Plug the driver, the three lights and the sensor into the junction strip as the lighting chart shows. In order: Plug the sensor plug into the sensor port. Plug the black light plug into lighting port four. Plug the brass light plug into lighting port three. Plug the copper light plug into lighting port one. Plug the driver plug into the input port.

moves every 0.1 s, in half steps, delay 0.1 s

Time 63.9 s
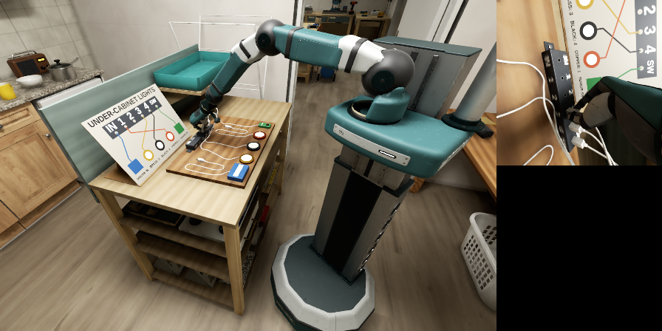C538 R439641509510586550401515493000t520537624i516559625m507545562e517532450

R504516500
R506518501t500520492i504477490
hold
R507518499
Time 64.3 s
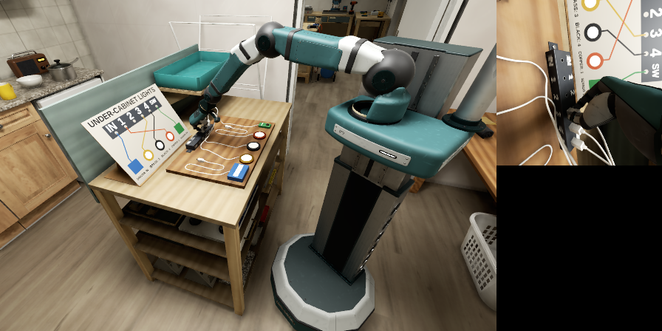C538 R439642509511586550402518491000t519537624i517559625m507545562e517534450

hold
hold
R504510500t500512496i500484494
R500502500t500502499i500497499
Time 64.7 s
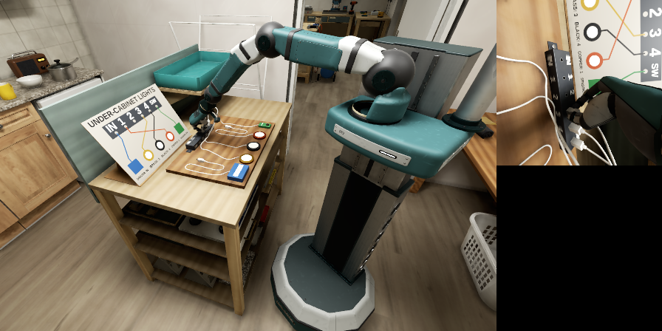C538 R439642509510586551402517491000t520537624i519559626m507545562e517534450

R499502502t500498500i500502500
R502500501t500497500i501504500
R505490494500500500500t498492500i500508500m500499502
R508478484502498501500t496486500i498513500m500499506
